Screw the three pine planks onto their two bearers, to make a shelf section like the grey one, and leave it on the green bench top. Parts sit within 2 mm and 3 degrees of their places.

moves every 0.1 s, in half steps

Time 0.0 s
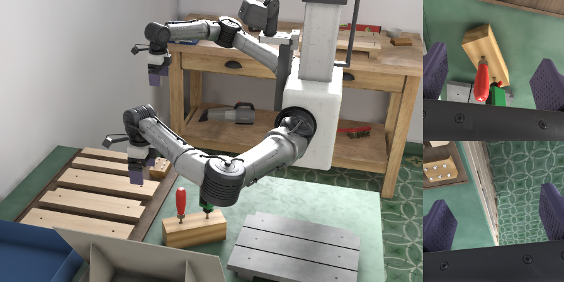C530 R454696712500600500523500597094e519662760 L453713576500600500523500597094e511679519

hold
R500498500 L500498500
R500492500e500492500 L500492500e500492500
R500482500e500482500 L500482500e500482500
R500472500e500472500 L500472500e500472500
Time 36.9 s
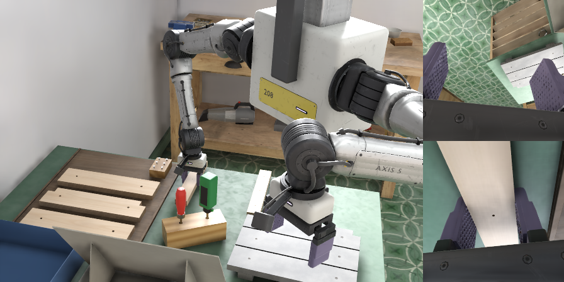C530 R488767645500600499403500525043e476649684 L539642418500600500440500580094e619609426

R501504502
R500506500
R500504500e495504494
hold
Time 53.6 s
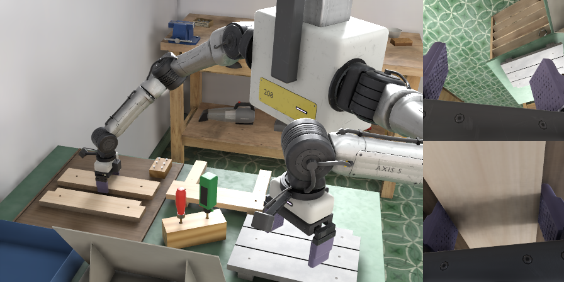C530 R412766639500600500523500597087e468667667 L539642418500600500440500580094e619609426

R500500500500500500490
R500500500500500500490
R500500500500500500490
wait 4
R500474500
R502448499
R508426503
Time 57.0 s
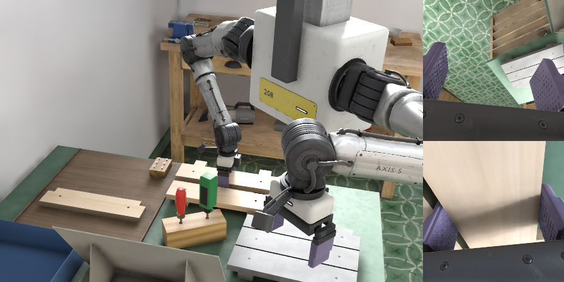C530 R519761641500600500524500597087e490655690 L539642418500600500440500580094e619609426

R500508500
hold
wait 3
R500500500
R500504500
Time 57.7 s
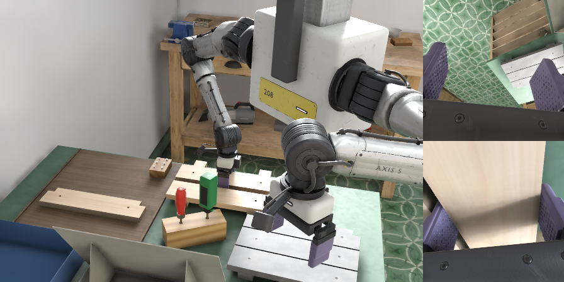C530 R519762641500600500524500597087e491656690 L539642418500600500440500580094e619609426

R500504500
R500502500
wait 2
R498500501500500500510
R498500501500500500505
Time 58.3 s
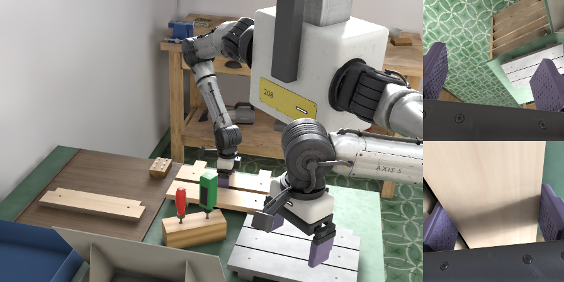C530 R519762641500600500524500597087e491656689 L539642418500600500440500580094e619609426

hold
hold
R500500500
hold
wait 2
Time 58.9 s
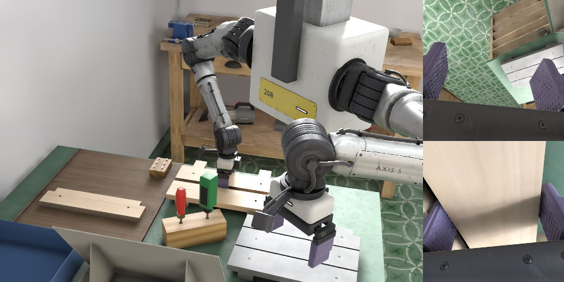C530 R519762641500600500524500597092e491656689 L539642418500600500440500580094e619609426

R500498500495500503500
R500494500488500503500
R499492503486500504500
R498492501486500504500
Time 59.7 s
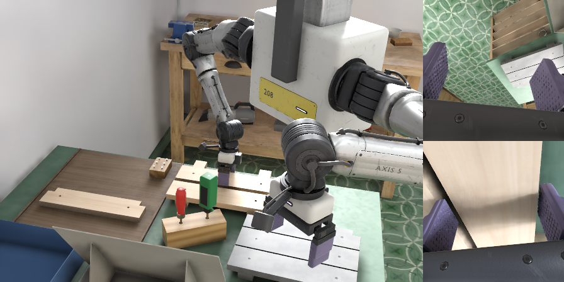C530 R519760641496599483524517596092e492651692 L539642418500600500440500580094e619609426

R498498490498500501500
R496500486
R495500485
R496500486
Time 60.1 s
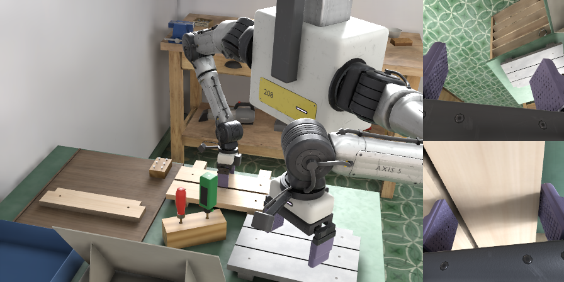C530 R518760638496599483524517596092e492652692 L539642418500600500440500580094e619609426

R498500492
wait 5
R501500497
hold
hold
hold
R499478503
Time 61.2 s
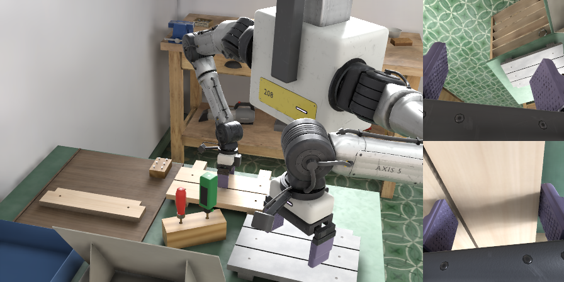C530 R518760637496599483524517596092e492653691 L539642418500600500440500580094e619609426

R495456504
R471446498
R439450488502500499500
R413466479504500500500
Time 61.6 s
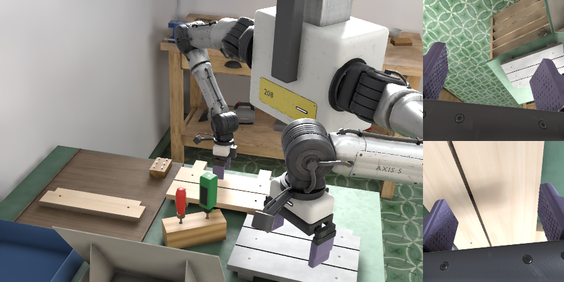C530 R512749637496599484524517596092e484644691 L539642418500600500440500580094e619609426

R399484472504500500500
R396492471504500498500
R394494472504498498500
R393492473504500498500
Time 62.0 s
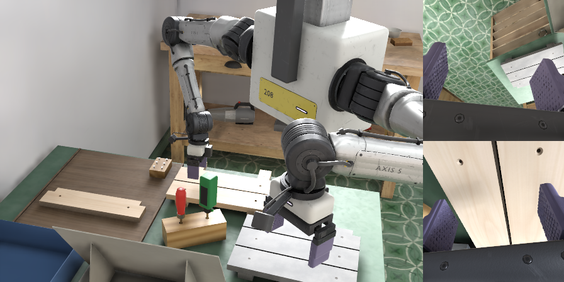C530 R489747631497599487524513596092e475638687 L539642418500600500440500580094e619609426

R393492473504500500500
R394492472506500499500
R394494472
R396494471504500498500
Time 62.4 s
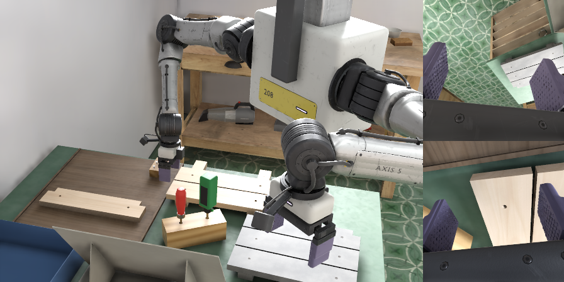C530 R466745624498600491524510597092e471639684 L539642418500600500440500580094e619609426

R395492474505500497500
R394492472
R394492472504500500500
R396492471504500500500
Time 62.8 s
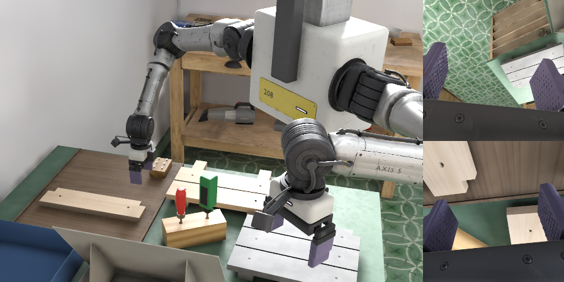C530 R443743619499600494524506597092e469646680 L539642418500600500440500580094e619609426

R396492471504500500500
R394492472504500500500
R394494472506500499500
R397494473
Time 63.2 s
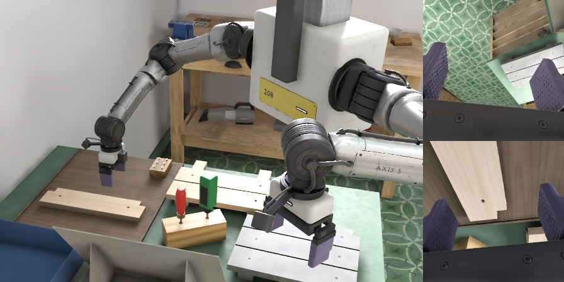C530 R420742613500600498524502597092e465658671 L539642418500600500440500580094e619609426

R404498474504500500500
R435512484
R467526491e487520467
R489524501
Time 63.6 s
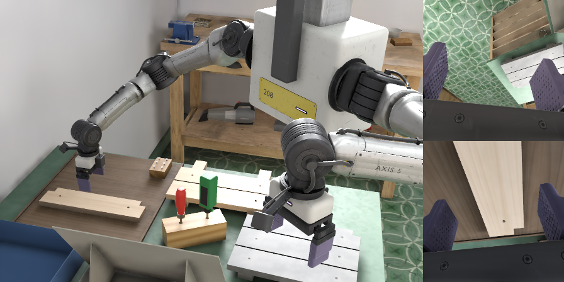C530 R406744608500600499524501597092e460665660 L539642418500600500440500580094e619609426

R496512502
R498504501
hold
R500502500
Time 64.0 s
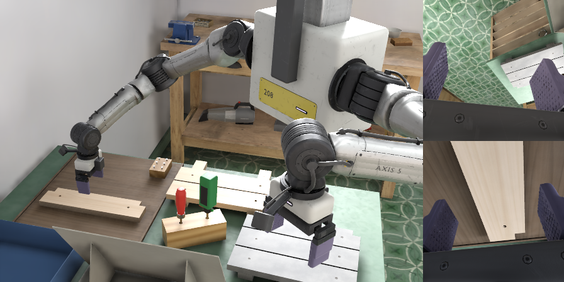C530 R405746608500600499524501597092e460666659 L539642418500600500440500580094e619609426

hold
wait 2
R500522500
R500546500
R502562499
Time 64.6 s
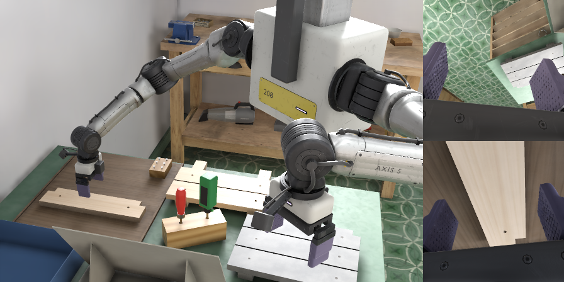C530 R405751609500600499524501597092e461668657 L539642418500600500440500580094e619609426

R502562499
R500552500
R500540500
R500534500
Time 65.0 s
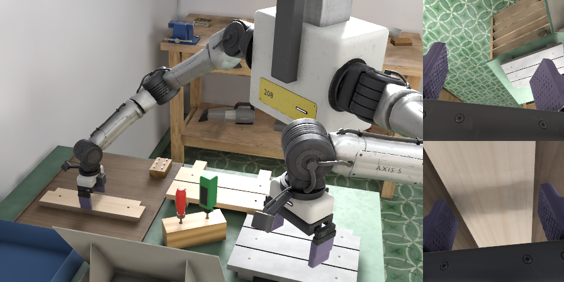C530 R405762608500600499524501597092e462675651 L539642418500600500440500580094e619609426

R500530500
R500520500
hold
hold
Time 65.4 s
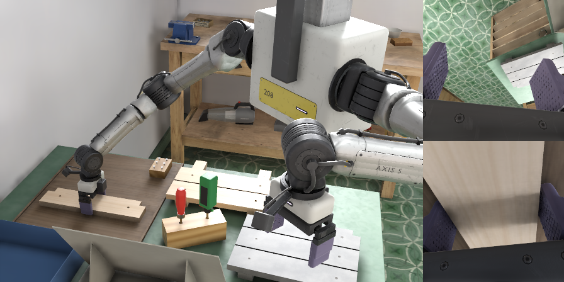C530 R405766609500600499524501597092e462677648 L539642418500600500440500580094e619609426

hold
R500500500502500499460
R500500500502500499460
R499500498500500500460
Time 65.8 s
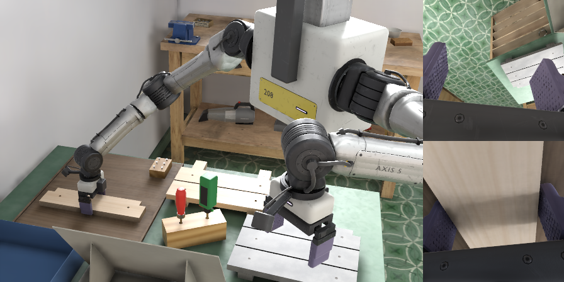C530 R405766609500600500524500597088e462677648 L539642418500600500440500580094e619609426

R502500499500500500460
R500500500500500500490
R500500500500500500490
R500500500500500500490
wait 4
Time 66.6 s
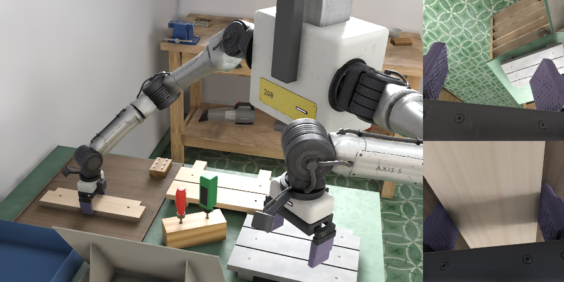C530 R405766609500600500524500597086e462677648 L539642418500600500440500580094e619609426

R500476500
R502450499
R508426507
R522418514
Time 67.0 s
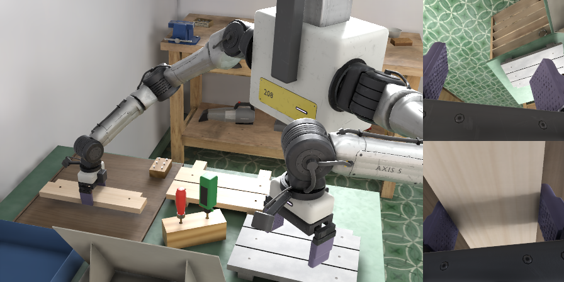C530 R407755609500600500524500597086e462672654 L539642418500600500440500580094e619609426

R552440527
R579468538
R597488543
R598496545e520440561
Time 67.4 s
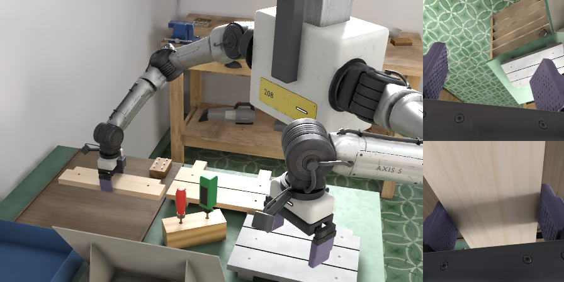C530 R424749617500600500524500597086e466661670 L539642418500600500440500580094e619609426

R596498546
R599498547
R600500549
R599500547
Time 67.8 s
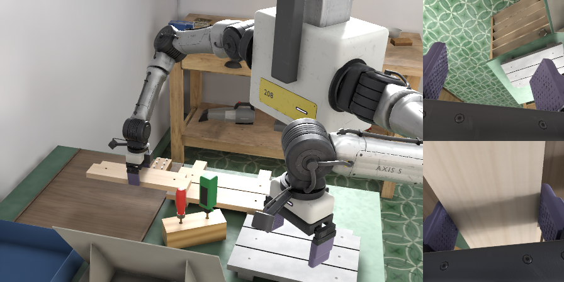C530 R445749627500600500524500597086e469648680 L539642418500600500440500580094e619609426

R598498545
R598498545
R599498547
R598498545
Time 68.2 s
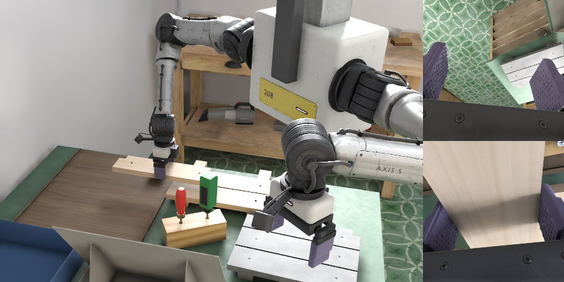C530 R467749637500600500524500597086e470637684 L539642418500600500440500580094e619609426

R598498545
R598498545
R599498547
R599498547
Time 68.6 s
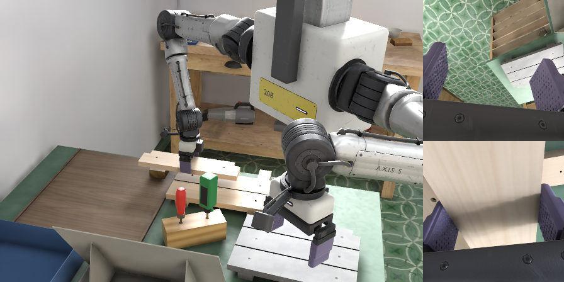C530 R488749647500600500524500597086e472633686 L539642418500600500440500580094e619609426

R598498545
R598498545
R598498545
R598500545
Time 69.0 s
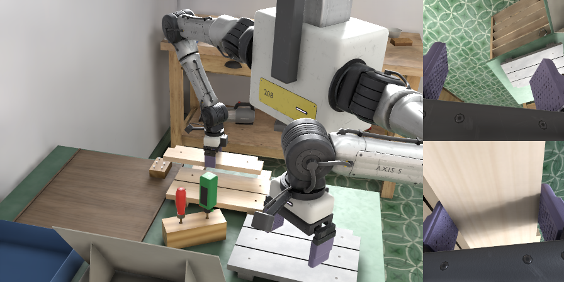C530 R509748656500600500524500597086e476634688 L539642418500600500440500580094e619609426

R593506543
R582516539
R551532525
R522544510
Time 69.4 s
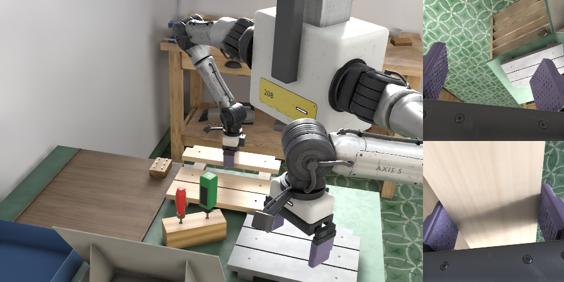C530 R524754663500600500524500597086e484641692 L539642419500600500440500580094e619609426

R504544500
R500536500
R498522501
R498508501
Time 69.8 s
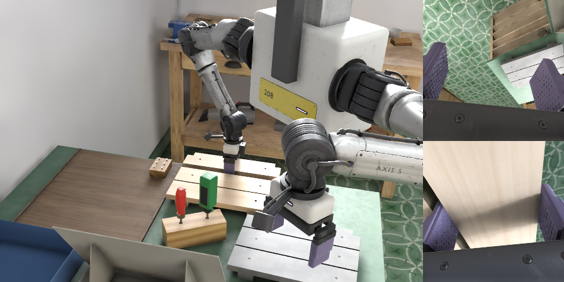C530 R524761663500600500524500597086e489647692 L539642418500600500440500580094e619609426

hold
hold
R500500500
R499502498
R499504498
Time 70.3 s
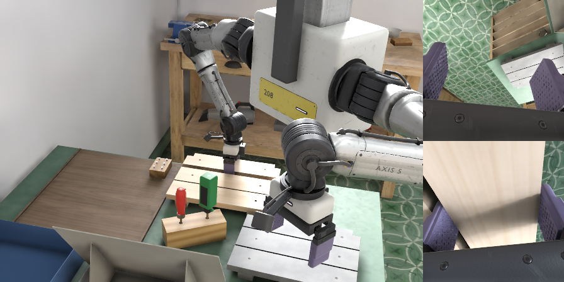C530 R524762663500600500524500597086e489647692 L539642418500600500440500580094e619609426

R500504500
R500502500
R500500500
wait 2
R500502500500500500510
R500502500500500500506
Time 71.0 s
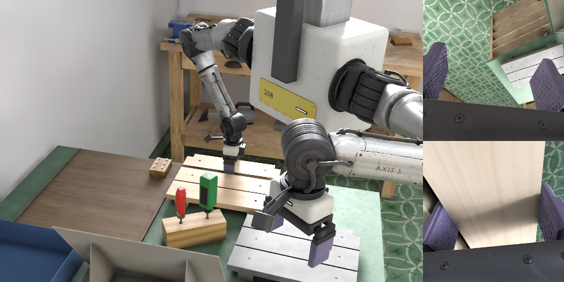C530 R524762663500600500524500597086e490648692 L539642418500600500440500580094e619609426

hold
hold
hold
R500500500
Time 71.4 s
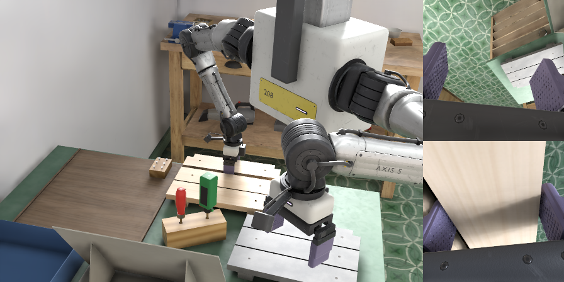C530 R524762663500600500524500597092e490648692 L539642418500600500440500580094e619609426

hold
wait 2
R500498500495500503500
R500494500488500503500
R501492502486500504500
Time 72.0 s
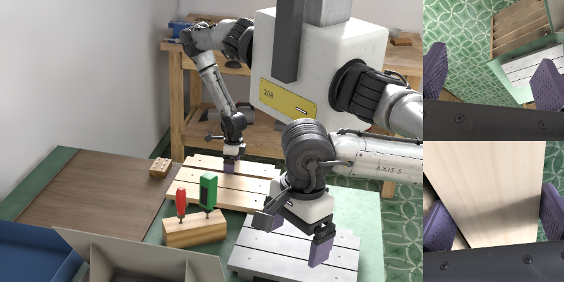C530 R524762663499600496524504597092e490647693 L539642418500600500440500580094e619609426

R499492503486500504500
R500492500486500502500
R500492500486500502500
R500494496490500502500
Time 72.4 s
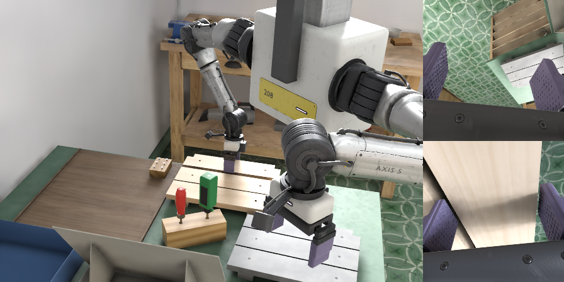C530 R524760663497599486524515596092e491644694 L539642418500600500440500580094e619609426

R499496494
R497498488498500501500
R497500488
R498502486
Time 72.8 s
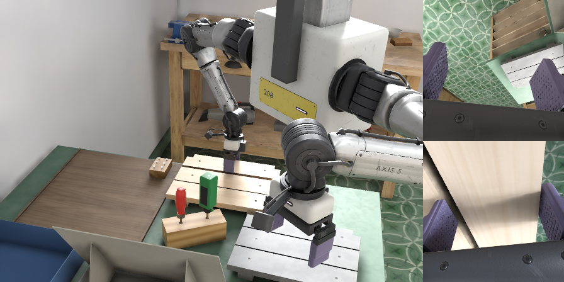C530 R524759661496599484523517596093e491644694 L539642419500600500440500580094e619609426

R498502486
R498500490
hold
hold
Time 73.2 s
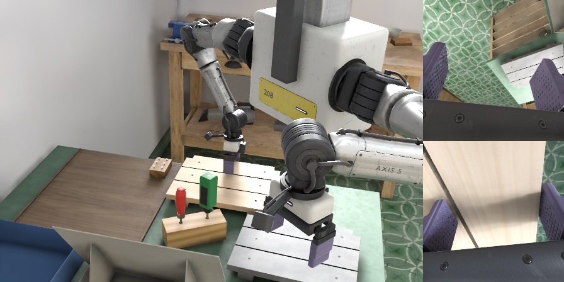C530 R523760659496599484523517596093e491645694 L539642418500600500440500580094e619609426

hold
R499500498
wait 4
R501482502
R501462506502500499500
R500456509512500497500
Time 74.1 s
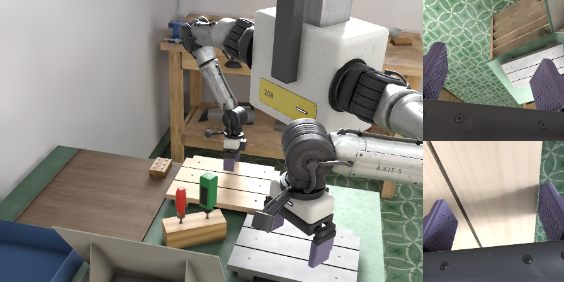C530 R523756660496599484523516596092e489642694 L539642418500600500440500580094e619609426

R501460506522502494500
R501470502523500494500
R502480504518500496500
R502492504510500498500
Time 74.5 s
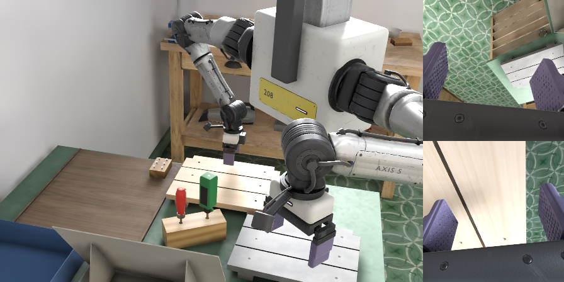C530 R523749661500600499524501597092e483638692 L539642418500600500440500580094e619609426

hold
hold
R500500500
hold
R500494500e497496497 L500494500e500494500
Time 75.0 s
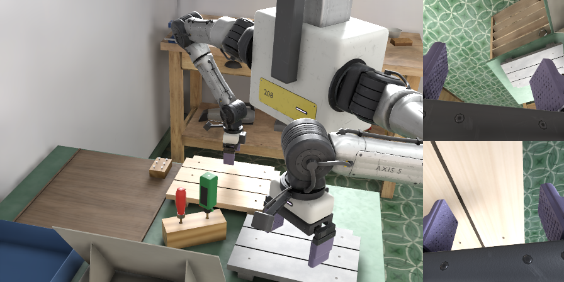C530 R524748661500600500524500597092e483638692 L539642418500600500440500580094e619609426

R500484500e497486497 L500484500e500484500
R500474500e500474500 L500474500e500472500
R500466500e500464500 L500466500e500464500
R500456500e500456500 L500456500e500458500
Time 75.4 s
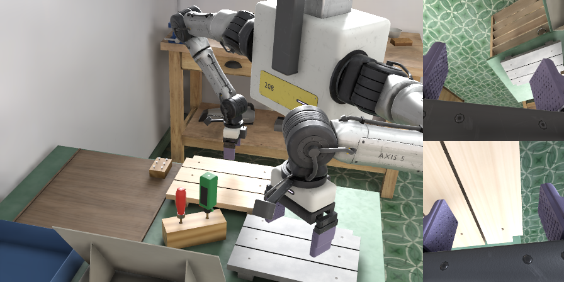C530 R524742661500600500524500597092e483633692 L539635418500600500440500580094e619604426

R500448500e496450500 L500448500e498454501
R500452500e495456498 L500452500e498458501
R499458498e497460499 L500458500e498462501
R500464500e500464500 L500464500e500464500
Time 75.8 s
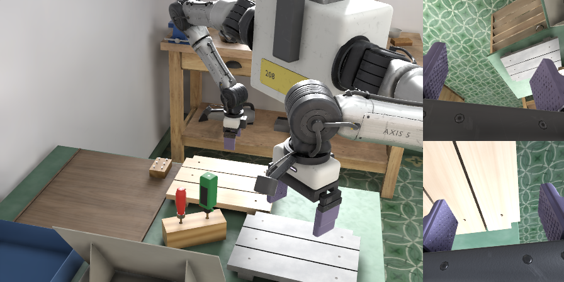C530 R524732661500600500524500597092e482623691 L539625418500600500440500580094e619594426

R501466502e500466500 L500466500e500466500
R500468500e502468499 L500468500e500468500
R500464500e502464499 L498464501e500464500
R500460500e500458500 L500458500e500458500
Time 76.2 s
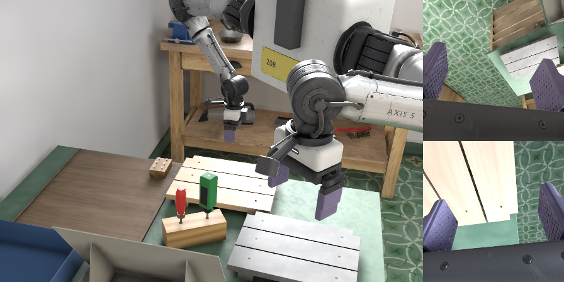C530 R524725661500600500524500597092e482616691 L539619418500600500440500580094e619587426

R500456500e500456500 L500456500e500456500
R500456500e500456500 L500458500e500456500
R500456500e500456500 L500458500e500456500
R500458500e500458500 L500458500e500456500
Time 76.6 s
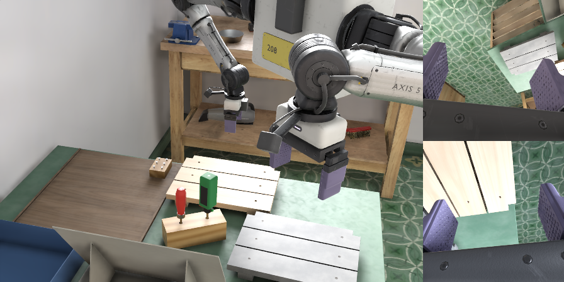C530 R524714661500600500524500597092e482606691 L539608418500600500440500580094e619577426

R500460500e503460501 L500458500e500458500
R500460500e503460501 L500460500e500460500
R500460500e500460500 L500460500e500460500
R499462498e500462500 L500462500e500462500
